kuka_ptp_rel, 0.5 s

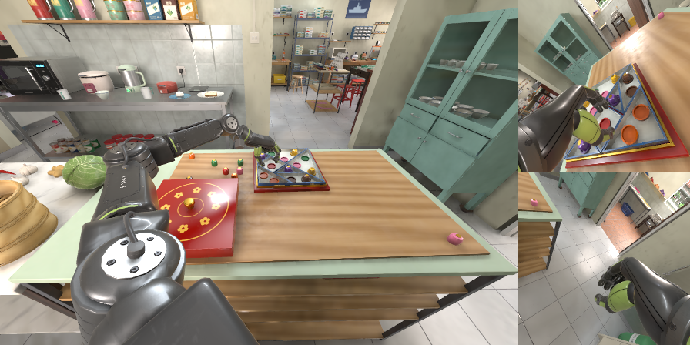R joints 103 105 -59 126 -88 96 -146, 289 -445 230, 0 0 -100, 97 -25 0, 15, tips 15 32 125, 21 62 125, 4 62 125, -12 62 122, -27 64 109. L joints 70 80 -68 82 117 -49 -41, 527 458 82, 22 -12 -97, -84 49 -25, 38, tips 15 -20 125, 24 -74 125, 6 -73 125, -10 -41 66, -21 -39 59. Torso joints 315. Base. Head 46 37. Camera 80 63 477, 56 57 -60, 71 -70 0

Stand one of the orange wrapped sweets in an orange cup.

R: GRIP(14.7)
L: PTP_REL {A1 -2.52, A2 12.44, A3 -0.30, A4 4.34, A5 -19.46, A6 5.15, A7 31.93}
L: GRIP(38.3)
